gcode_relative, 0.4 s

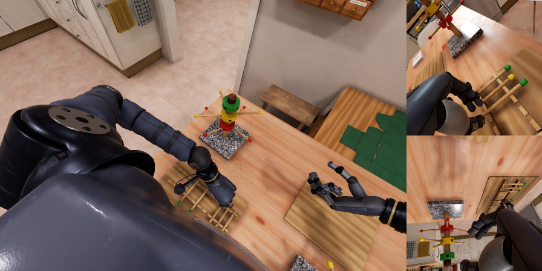R 445 -123 282, 45 89 -1, -46 22 -86, 42, tips 15 18 125, 24 76 126, 7 75 125, -9 40 66, -21 39 59. L 245 74 82, 4 -4 -100, 12 99 -3, 12, tips 15 -33 125, 24 -61 126, 6 -60 126, -10 -41 66, -21 -40 59. Base. Head 38 59. Camera 104 42 762, 41 32 -86, 61 -79 0

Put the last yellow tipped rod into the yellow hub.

T2 G91 G1 X-33.4 Y-35.6 Z-22.5 A-7.2 B3.2 C4.5 S11.9
